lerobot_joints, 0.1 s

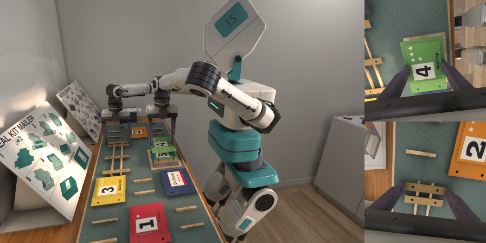R joints 91 17 -86 56 -92 94 -52, 596 -141 28, 0 0 -100, -100 -3 0, 105. L joints 121 16 -109 102 -62 76 169, 394 24 90, 1 1 -100, -100 -3 -1, 84. Torso joints 305. Base. Camera 503 885 505, -21 -91 -35, -98 21 3
{"right_j1.pos": 90.7, "right_j2.pos": 17.1, "right_j3.pos": -85.7, "right_j4.pos": 56.3, "right_j5.pos": -92.0, "right_j6.pos": 94.3, "right_j7.pos": -52.5, "right_grip.pos": 82, "left_j1.pos": 121.4, "left_j2.pos": 15.5, "left_j3.pos": -108.9, "left_j4.pos": 101.8, "left_j5.pos": -61.9, "left_j6.pos": 76.1, "left_j7.pos": 169.2, "left_grip.pos": 66, "t1.pos": 305.4, "forward.pos": 0.0, "left.pos": 0.0, "turn_left.pos": 0.0}

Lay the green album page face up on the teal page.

{"right_j1.pos": 90.8, "right_j2.pos": 17.1, "right_j3.pos": -85.7, "right_j4.pos": 56.3, "right_j5.pos": -92.0, "right_j6.pos": 94.3, "right_j7.pos": -52.5, "right_grip.pos": 77, "left_j1.pos": 121.4, "left_j2.pos": 13.9, "left_j3.pos": -108.2, "left_j4.pos": 101.6, "left_j5.pos": -61.5, "left_j6.pos": 75.5, "left_j7.pos": 170.8, "left_grip.pos": 61, "t1.pos": 305.4, "forward.pos": 0.0, "left.pos": 0.0, "turn_left.pos": 0.0}
